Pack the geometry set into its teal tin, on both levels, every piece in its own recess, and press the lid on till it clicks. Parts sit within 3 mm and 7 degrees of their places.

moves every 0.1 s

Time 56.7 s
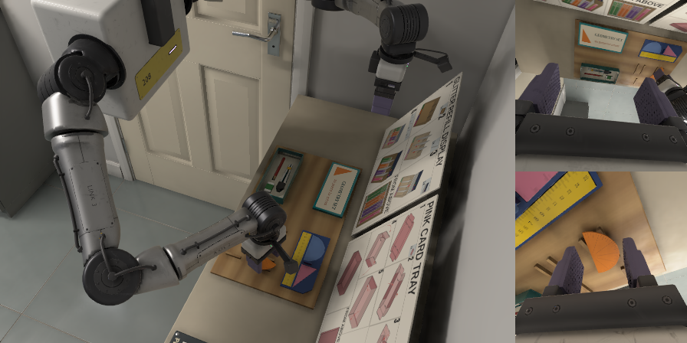C548 R500758405500600500432500426052e429706364 L567682462500600500463500407094e543657537

R498501500500497500500
hold
hold
hold
R500501500
R500503500
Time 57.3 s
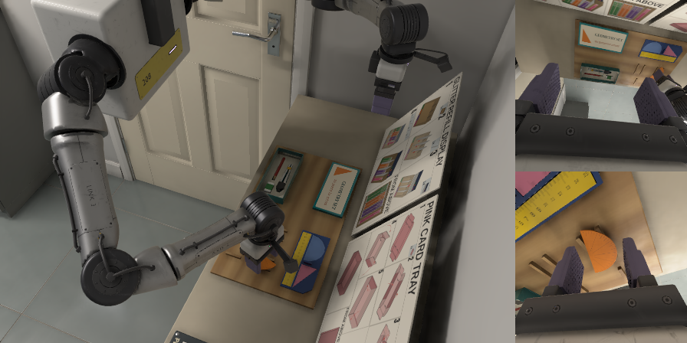C548 R499759405500600500434500425052e429706364 L567682462500600500463500407094e543657537

R500506501
R500508501
R500508500
R500507500
R500504500
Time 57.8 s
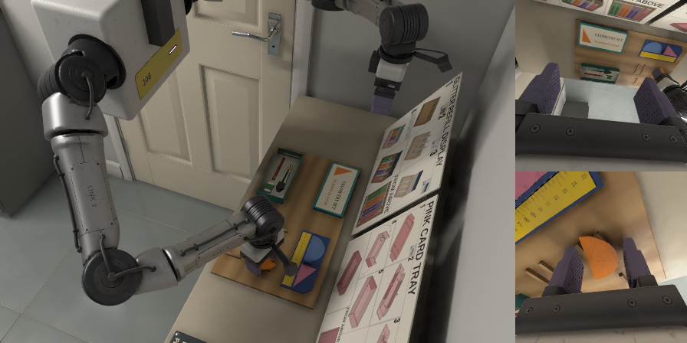C548 R499762406500600500434500425052e429707365 L567682462500600500463500407094e543657537

R500502500
hold
R500500499500499500485
R500500500
R500500500
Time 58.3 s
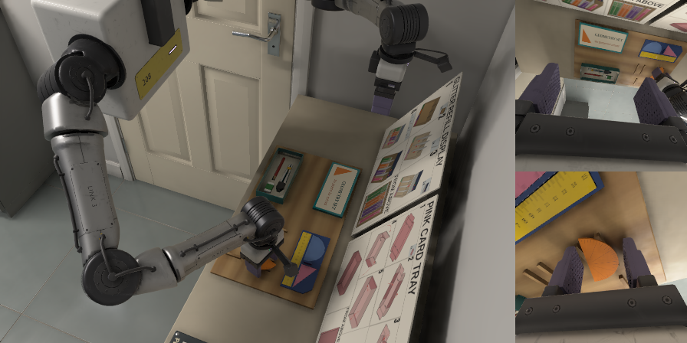C548 R499763405500600500435500424052e429707365 L567682462500600500463500407094e543657537

hold
hold
hold
hold
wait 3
R500497500
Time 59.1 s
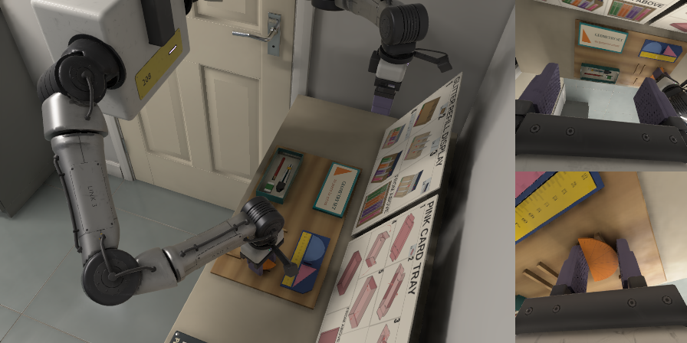C548 R499763406500600500435500424038e429707365 L567682462500600500463500407094e543657537

R501494500e503495497
R503489501500496500500
R506486503500490500500
R512490505501481500500
R518496508501472500500
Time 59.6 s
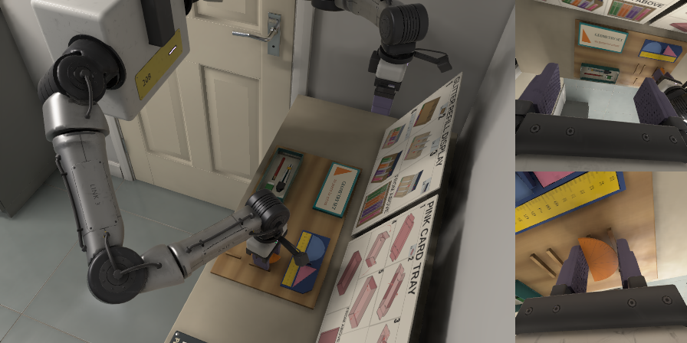C548 R503758407500600501452501412038e432705364 L567682462500600500463500407094e543657537

R524499510501464499500
R527499511501458499500
R528499511501456498500
R529500511501455498500
R528500512500455498500e529491511
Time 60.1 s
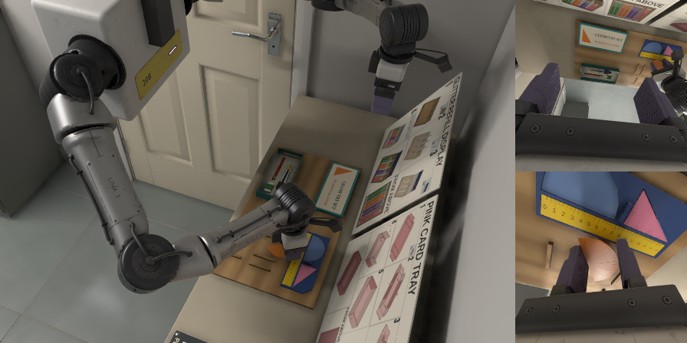C548 R517758413501600503528503404038e446702369 L567682462500600500463500407094e543657537

R529499512500455498500
R528499511500456497500
R526500511501458497500
R522501509500464498500
R518501507500471498500
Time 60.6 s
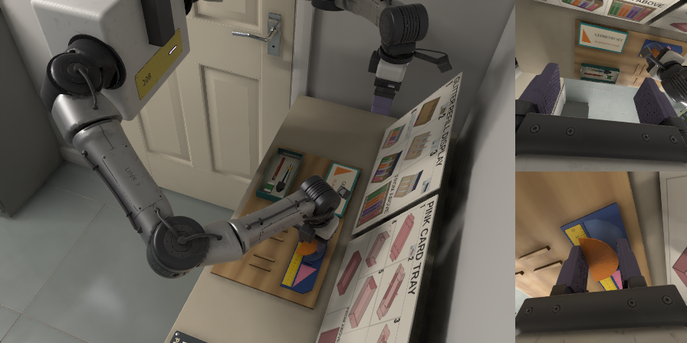C548 R531758418502600505585501448038e459699375 L567682462500600500463500407094e543657537

R512503505500481498500
R506506503500490499500
R502506501500496500500
R500504500
hold
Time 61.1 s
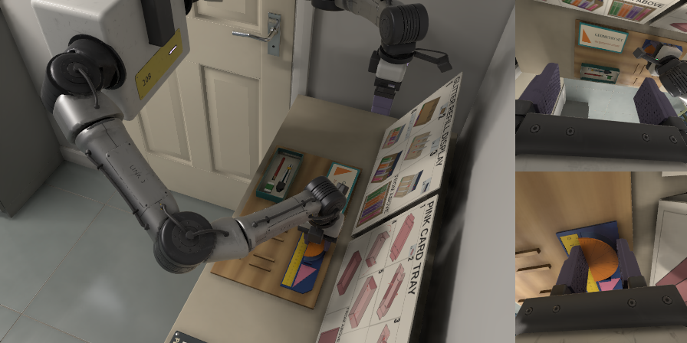C548 R533760419502600505592500461038e462699378 L567682462500600500463500407094e543657537

hold
R500500500
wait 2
R500501500500499500500
R500502500501497499500
R500504500
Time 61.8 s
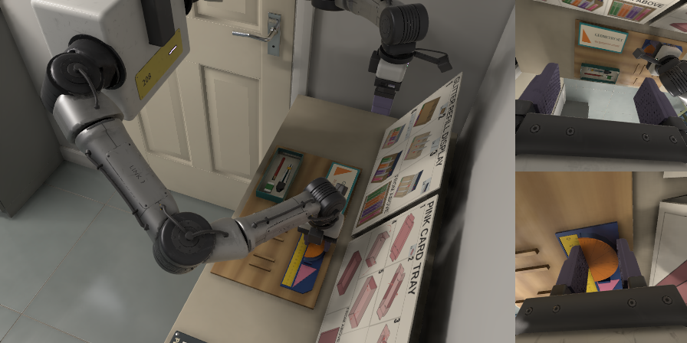C548 R534761419503600506593500463038e462699378 L567682462500600500463500407094e543657537

R500506499
R500505500
R500504500
R501503500
R500502500
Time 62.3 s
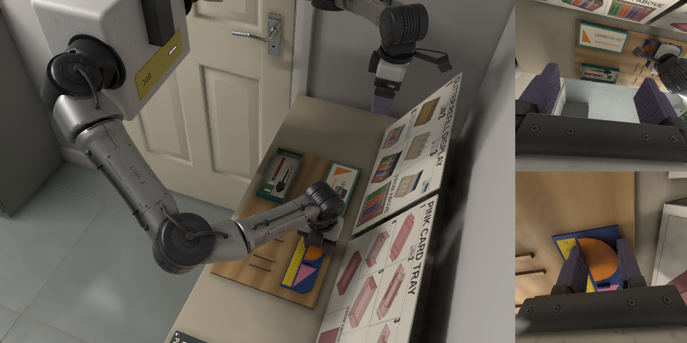C548 R534763419503600506593500463038e462700378 L567682462500600500463500407094e543657537

R499501499
hold
R499500499
R500499500500500500505
R500500500
hold
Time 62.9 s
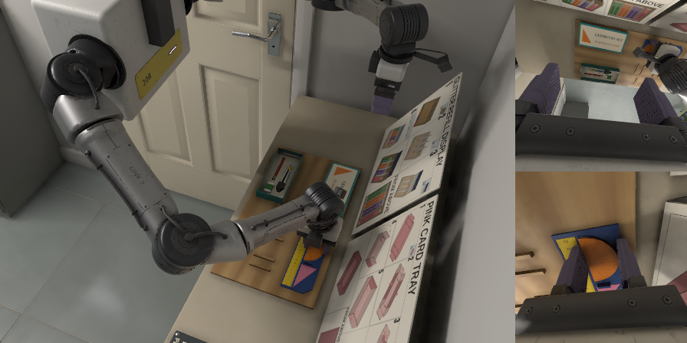C548 R533763419503600506593500463038e461700378 L567682462500600500463500407094e543657537

hold
hold
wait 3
R500497500
R500493499500501500473
R499489498500505500500
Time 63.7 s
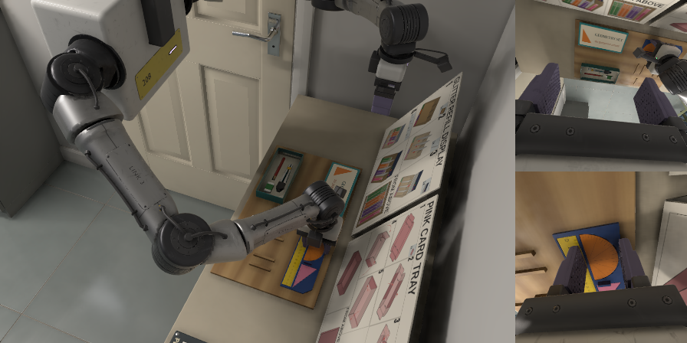C548 R533762419503600506593500462043e461700378 L567682462500600500463500407094e543657537

R499487497500510501500
R498490495500520501500e497496495
R496496492500529501500e494499494
R494500489500537502500
R493500488501542502500
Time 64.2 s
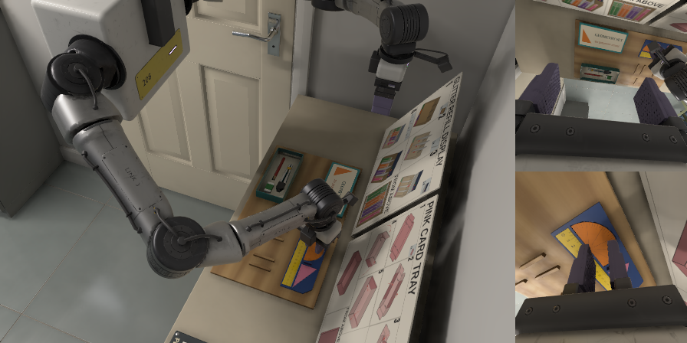C548 R531758415503600505569501427016e459699375 L567682462500600500463500407094e543657537

R494500488500544502500
R493501487499545503500
R494500488499544503500
R494500489499542503500
R495500490499537502500e494503498
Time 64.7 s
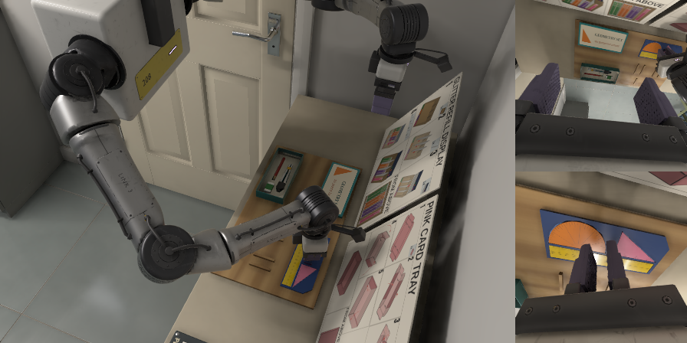C548 R528758409501600502495502400016e454703374 L567682462500600500463500407094e543657537

R495501492499530502500e495501498
R497501494499519501500
R498503497500510501500
R499503499500504500500
hold
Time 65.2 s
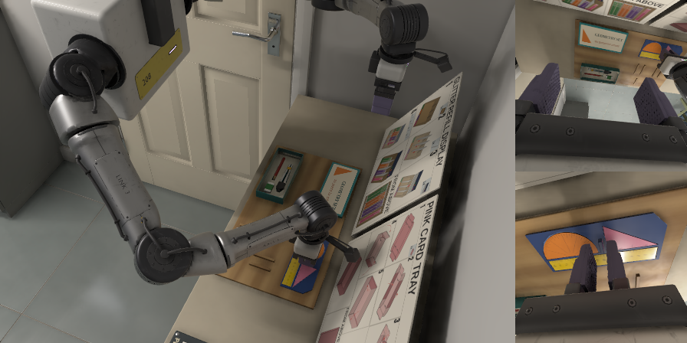C548 R526759406500600501463500407016e452704373 L567682462500600500463500407094e543657537

hold
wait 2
R500502500
R501504500
R500506500
R500507500
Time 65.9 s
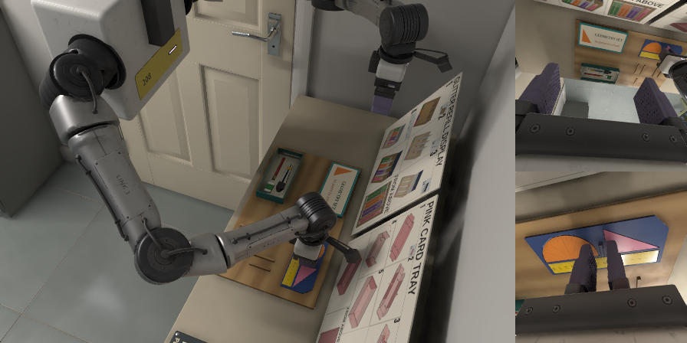C548 R527761406500600500463500407016e452704374 L567682462500600500463500407094e543657537

R500508500
R500507500
R500504500
R500502500
hold
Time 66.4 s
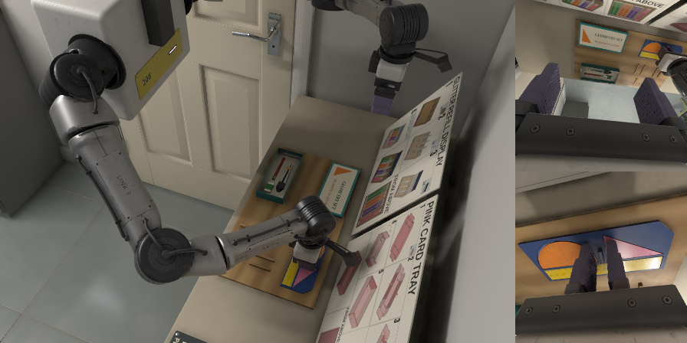C548 R527763406500600500463500407016e452706375 L567682462500600500463500407094e543657537

R500500500500500500494
hold
R500500500500500500494
R500500500500500500496
hold
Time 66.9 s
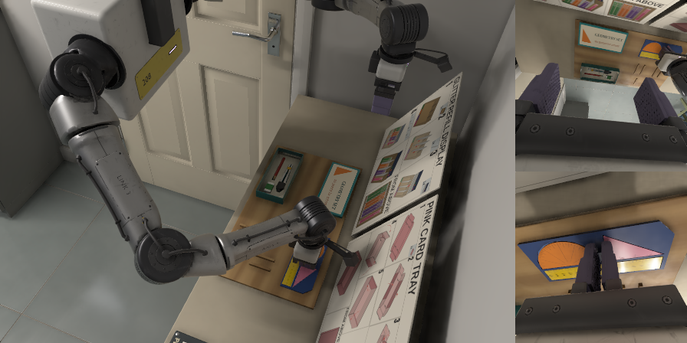C548 R527764406500600500463500407006e452706375 L567682462500600500463500407094e543657537

R500500500500500500497
hold
hold
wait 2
R500498500500500500504
R500495500
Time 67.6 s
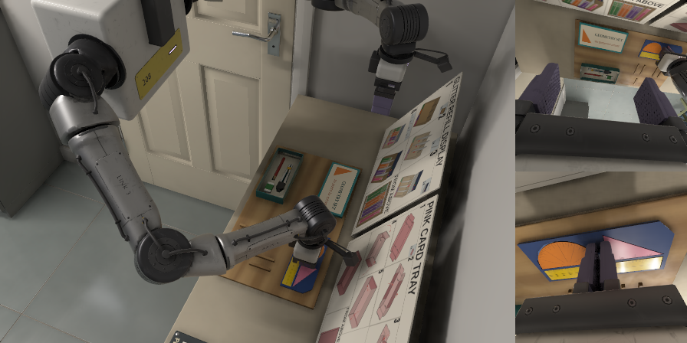C548 R526763406500600500463500407004e452706375 L567682462500600500463500407094e543657537

R500488503
R499482507
R496480515
R494482523
R492488534
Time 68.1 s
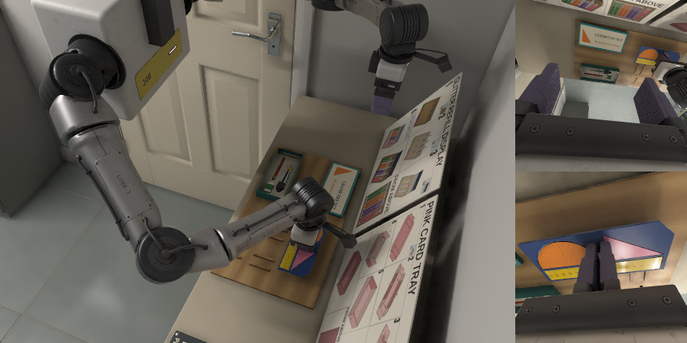C548 R525754414500600500463500407004e453704374 L567682462500600500463500407094e543657537

R490495541
R488499546
R488500546
R488500547e513509518
R488500547
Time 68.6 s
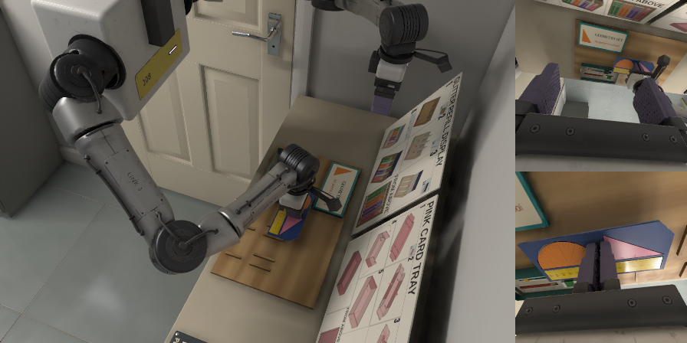C548 R519754438500600500463500407004e458709382 L567682462500600500463500407094e543657537

R489500547
R488500547
R488500546
R489500543
R491500536
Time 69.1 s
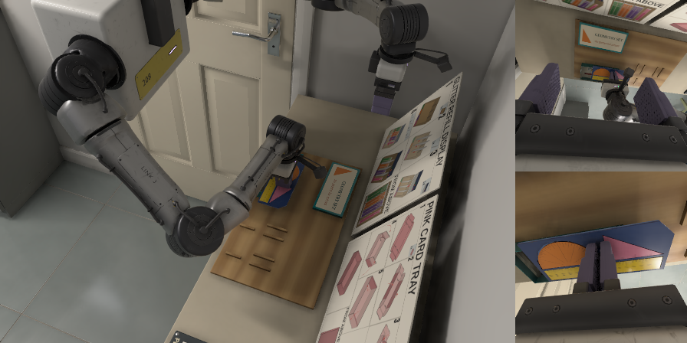C548 R513753462500600500463500407004e464715395 L567682462500600500463500407094e543657537

R493500528
R495502518
R498503510
R499502504
R500501501
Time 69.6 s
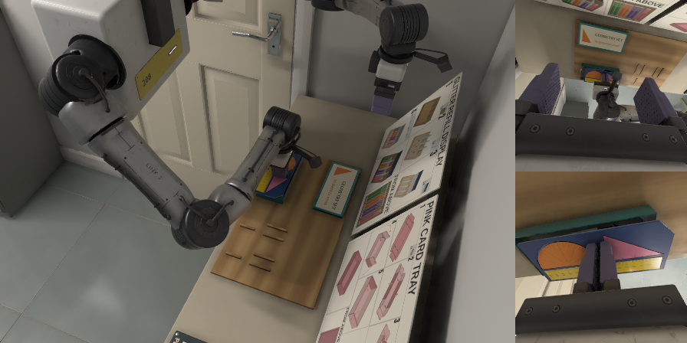C548 R511754469500600500463500407004e466718401 L567682462500600500463500407094e543657537

R500501499
hold
hold
hold
R501500503499500499500
R503500505498500499500
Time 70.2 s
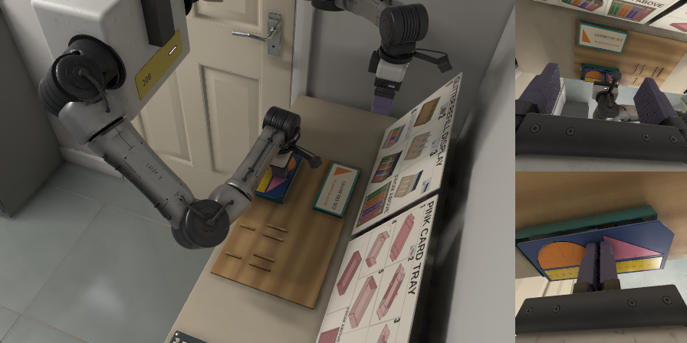C548 R511755470501600499463500407004e466718402 L567682462500600500463500407094e543657537

R504500508498500498500
R504500508498500497500
R503501506498500498500
R502501503
R501501502
